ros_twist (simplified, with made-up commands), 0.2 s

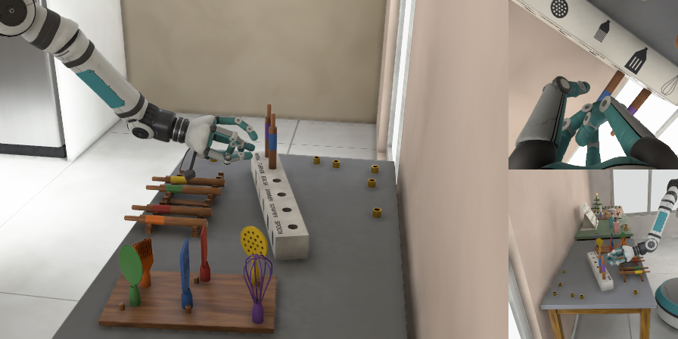R 690 534 120, 96 15 -25, -6 94 33, 37, tips 0 -22 146, -20 7 92, 17 23 147, -17 23 147, 13 7 123. Base. Camera 1021 -783 669, -21 89 -41, 97 23 0

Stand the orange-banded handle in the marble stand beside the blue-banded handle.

twist: {linear: {x: -0.031, y: -0.052, z: 0.016}, angular: {x: 0.46, y: 0.37, z: -0.40}}
gripper: {position: 0.037}
thumb: {thumb_x: 0.000, thumb_y: 0.000, thumb_z: 0.000}
index: {index_x: 0.000, index_y: 0.000, index_z: 0.000}
middle: {middle_x: 0.000, middle_y: 0.000, middle_z: 0.000}
ring: {ring_x: 0.000, ring_y: 0.000, ring_z: 0.000}
little: {little_x: 0.000, little_y: 0.000, little_z: 0.000}
cmd_vel: {linear: {x: 0.000, y: 0.000}, angular: {z: 0.00}}
